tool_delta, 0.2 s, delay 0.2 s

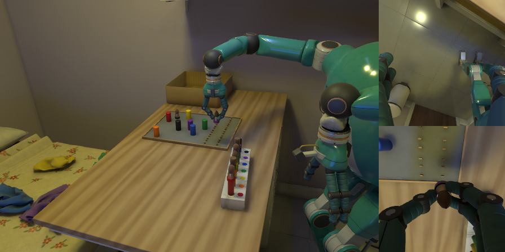R 87 491 1094, 4 100 0, 97 -4 -24, 8, tips 0 -13 144, 12 13 146, -12 12 146. L 290 456 544, 0 100 0, -8 0 100, 126, tips 0 75 145, 12 -74 147, -12 -74 147. Camera 1411, -2 44 90, 100 4 0

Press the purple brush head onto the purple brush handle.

R419559481497500500492t500533480i500473485m500473485 L500500500
